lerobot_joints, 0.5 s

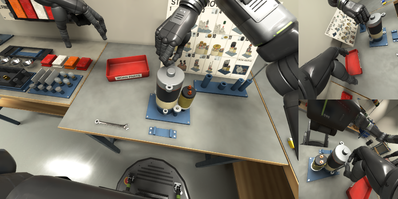R joints 99 12 -66 69 128 -107 -74, 438 7 1018, -10 7 -99, -82 55 12, 2, tips 18 34 107, 18 59 109, 6 43 74, -9 40 66, -21 39 59. L joints 105 66 -63 101 111 -86 -14, 458 278 1064, 0 -1 -100, -57 82 -1, 94, tips 15 8 124, 24 -101 125, 6 -102 125, -10 -41 66, -21 -39 59. Torso joints 196. Base. Camera 140 16 1266, 53 12 -84, 17 -98 -2
{"right_j1.pos": 99.2, "right_j2.pos": 11.8, "right_j3.pos": -65.5, "right_j4.pos": 69.1, "right_j5.pos": 127.9, "right_j6.pos": -106.6, "right_j7.pos": -73.7, "right_grip.pos": 2, "right_thumb_x.pos": 17.6, "right_thumb_y.pos": 34.1, "right_thumb_z.pos": 106.7, "right_index_x.pos": 18.4, "right_index_y.pos": 59.1, "right_index_z.pos": 108.6, "right_middle_x.pos": 5.8, "right_middle_y.pos": 43.0, "right_middle_z.pos": 73.5, "right_ring_x.pos": -9.4, "right_ring_y.pos": 40.3, "right_ring_z.pos": 65.7, "right_little_x.pos": -20.9, "right_little_y.pos": 38.6, "right_little_z.pos": 59.4, "left_j1.pos": 105.5, "left_j2.pos": 66.3, "left_j3.pos": -63.2, "left_j4.pos": 101.3, "left_j5.pos": 110.6, "left_j6.pos": -85.7, "left_j7.pos": -14.0, "left_grip.pos": 98, "left_thumb_x.pos": 14.9, "left_thumb_y.pos": 7.8, "left_thumb_z.pos": 124.2, "left_index_x.pos": 24.0, "left_index_y.pos": -101.4, "left_index_z.pos": 125.4, "left_middle_x.pos": 6.1, "left_middle_y.pos": -101.6, "left_middle_z.pos": 125.1, "left_ring_x.pos": -9.6, "left_ring_y.pos": -40.7, "left_ring_z.pos": 66.1, "left_little_x.pos": -20.9, "left_little_y.pos": -39.5, "left_little_z.pos": 59.4, "t1.pos": 196.4, "forward.pos": 0.0, "left.pos": 0.0, "turn_left.pos": 0.0}

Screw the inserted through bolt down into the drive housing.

{"right_j1.pos": 98.7, "right_j2.pos": 13.7, "right_j3.pos": -65.1, "right_j4.pos": 71.7, "right_j5.pos": 127.5, "right_j6.pos": -103.6, "right_j7.pos": -69.8, "right_grip.pos": 0, "right_thumb_x.pos": 17.7, "right_thumb_y.pos": 37.4, "right_thumb_z.pos": 104.2, "right_index_x.pos": 18.7, "right_index_y.pos": 53.4, "right_index_z.pos": 106.5, "right_middle_x.pos": 6.8, "right_middle_y.pos": 43.0, "right_middle_z.pos": 70.6, "right_ring_x.pos": -10.4, "right_ring_y.pos": 40.3, "right_ring_z.pos": 62.7, "right_little_x.pos": -20.9, "right_little_y.pos": 38.6, "right_little_z.pos": 57.5, "left_j1.pos": 105.6, "left_j2.pos": 66.2, "left_j3.pos": -63.2, "left_j4.pos": 101.4, "left_j5.pos": 110.6, "left_j6.pos": -85.7, "left_j7.pos": -13.8, "left_grip.pos": 98, "left_thumb_x.pos": 14.9, "left_thumb_y.pos": 7.7, "left_thumb_z.pos": 124.3, "left_index_x.pos": 23.9, "left_index_y.pos": -100.9, "left_index_z.pos": 125.3, "left_middle_x.pos": 6.1, "left_middle_y.pos": -101.8, "left_middle_z.pos": 125.1, "left_ring_x.pos": -9.6, "left_ring_y.pos": -40.8, "left_ring_z.pos": 66.2, "left_little_x.pos": -20.7, "left_little_y.pos": -39.5, "left_little_z.pos": 59.4, "t1.pos": 196.1, "forward.pos": 0.1, "left.pos": 0.0, "turn_left.pos": 0.0}
